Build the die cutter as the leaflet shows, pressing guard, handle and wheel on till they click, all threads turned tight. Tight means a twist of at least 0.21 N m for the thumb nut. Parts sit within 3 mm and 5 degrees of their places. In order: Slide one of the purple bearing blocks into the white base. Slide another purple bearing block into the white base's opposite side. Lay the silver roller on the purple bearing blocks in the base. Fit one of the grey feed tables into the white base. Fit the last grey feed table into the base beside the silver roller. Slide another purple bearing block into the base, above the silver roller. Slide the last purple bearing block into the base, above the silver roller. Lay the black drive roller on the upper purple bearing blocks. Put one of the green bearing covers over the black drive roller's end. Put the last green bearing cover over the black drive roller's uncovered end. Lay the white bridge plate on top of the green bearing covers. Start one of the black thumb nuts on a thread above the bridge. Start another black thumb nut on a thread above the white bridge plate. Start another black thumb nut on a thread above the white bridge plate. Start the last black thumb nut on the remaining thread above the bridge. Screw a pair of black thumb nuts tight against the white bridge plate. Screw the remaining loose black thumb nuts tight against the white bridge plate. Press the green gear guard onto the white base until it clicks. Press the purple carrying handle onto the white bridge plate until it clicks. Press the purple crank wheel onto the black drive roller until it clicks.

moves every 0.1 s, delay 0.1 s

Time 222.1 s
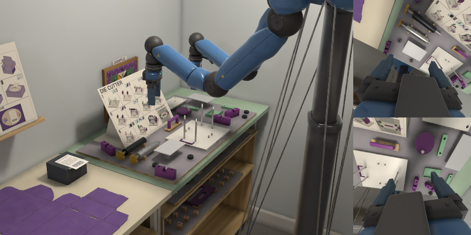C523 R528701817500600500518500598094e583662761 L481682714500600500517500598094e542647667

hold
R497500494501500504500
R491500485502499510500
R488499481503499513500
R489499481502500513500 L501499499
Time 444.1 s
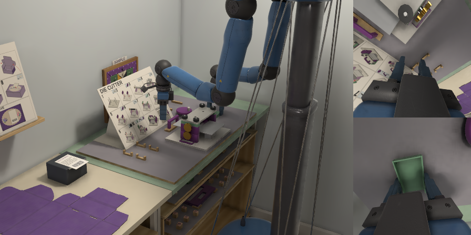C523 R557748839500600500413500549059e613669786 L490716750500600500499500400038e551668699

R492476494491501511500 L521485538505494498500
R486479489486501517500 L525483545508489496500
R478480484483501520500 L527481551513483493500
R472480480483501521500 L527481553516478491500
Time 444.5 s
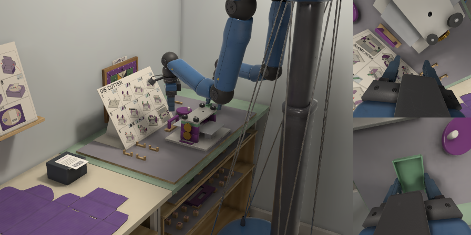C523 R552738835480597484415491551059e616669785 L500709768504599510512510401068e550668703

R466479476483500522500 L527483554518474488500
R463480473483500523500 L526485553519472486500
R461481472483501522500 L521489544518474486500
R460482472483501521500 L515494533516479487500
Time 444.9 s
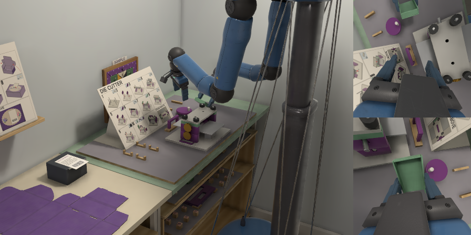C523 R537729825450578462421477556059e615669785 L512702791511592539551528419076e550668705

R463484474485501519500 L509502522511486491500
R468488478487501516500 L504509513506492495500
R475492482489501512500 L501507506
R481494487492501508500 L500502502
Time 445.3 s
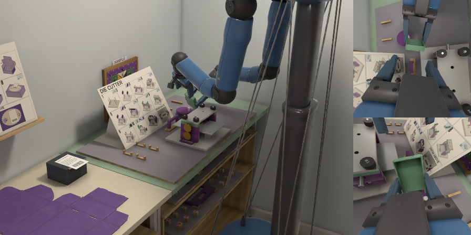C523 R522723814432552448429469563059e613669787 L515704799513584553569531434076e552668704

R489497493496501505500 L500500500500499500500
L500500500
R501500499
hold
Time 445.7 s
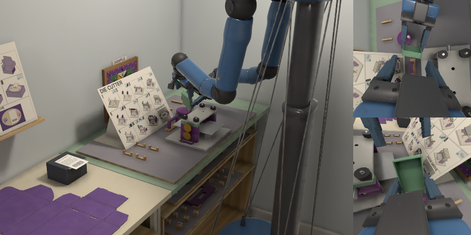C523 R518722812428545446431468565059e612669788 L515704800512584553569531435076e553668704

L500501500
L500508505501501500500
L501514510
L502516511
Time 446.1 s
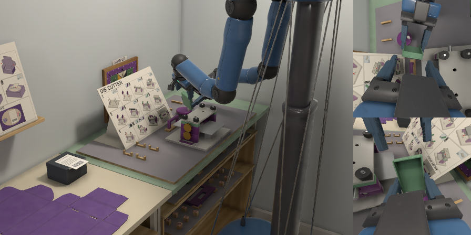C523 R518722812429545446431469565059e612669788 L515706801513583554569531434076e552668704

L502516510
L502513508
L502510506500500501460
L501506504500500501460
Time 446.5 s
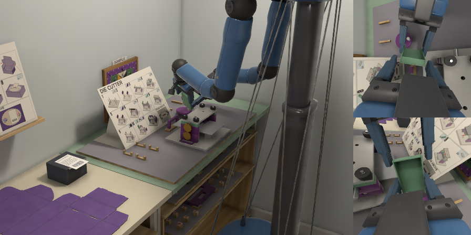C523 R518722812429545446431469565059e612669788 L516713805513584553569531434076e551667706

L500502502500500500460
hold
L500500499500500500460
L500499500500500500490
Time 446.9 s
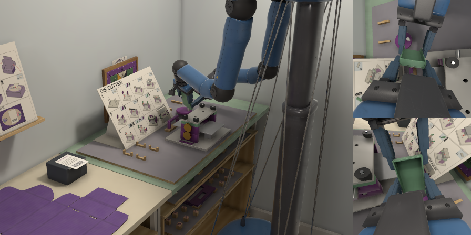C523 R518722812428545447431468565059e612669788 L516714806513584553569531434059e551667707

L500499500500500500490
L500499500500500500490
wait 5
R500500500500499500517
hold
hold
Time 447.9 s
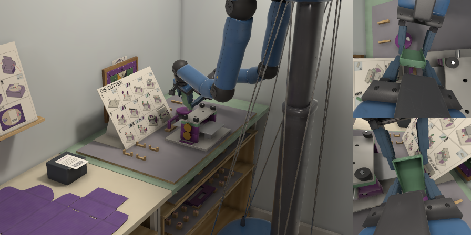C523 R518722812429545446431469565059e612669788 L516714806512584553569531434059e551667707

hold
hold
hold
R505496504
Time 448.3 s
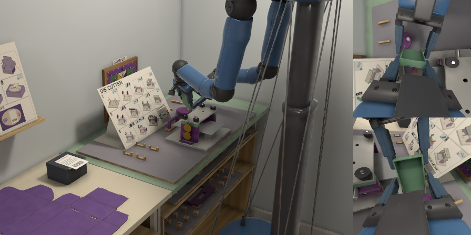C523 R518722812429545446431469565076e612669789 L516714806513584553569531434059e551667707

R515490511
R521489513500498495500
R520493511501495488500
R515499505502493482500 L497496493500500502500
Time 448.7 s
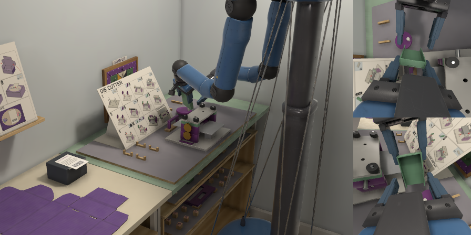C523 R525718816433549444428472563076e613669788 L516714806513584553569531434059e551667707

R508506496503491478500 L490490481500499504500
R503509490503492479500 L484484468498497507500
R502508490502494483500 L480483455495496511500
R502506493501496489500 L478485447491496513500
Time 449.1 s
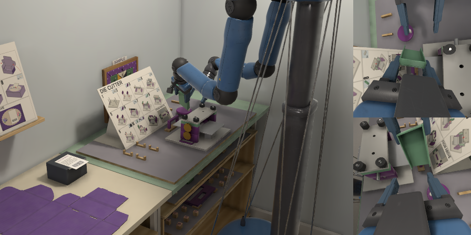C523 R528721814457568440416494554076e609669792 L511709796504586552567536435059e554668702

R501502497500498495500 L478490443489495513500
L480497441487495512500
L483504439486494510500
L491512440485493506500
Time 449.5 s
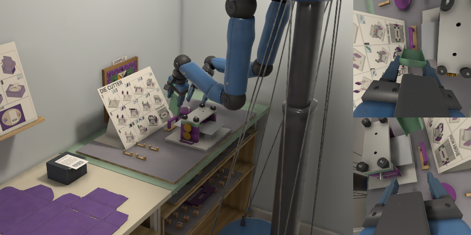C523 R528722813464571439414500552076e606668793 L502706770484592536565537434059e561670691

L501520441484491502500
L513526445485489497500
L525531453485486491500
L528528467487486487500
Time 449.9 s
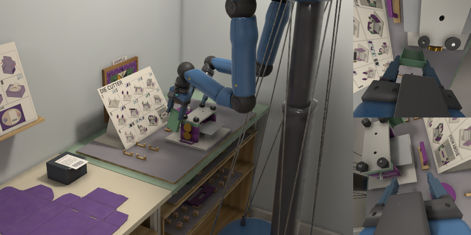C523 R528722813464571439414500552076e606668794 L504715746482598513575522438059e569669682

L524518486492489485500
L519511502496492487500
L514507514
L509504515
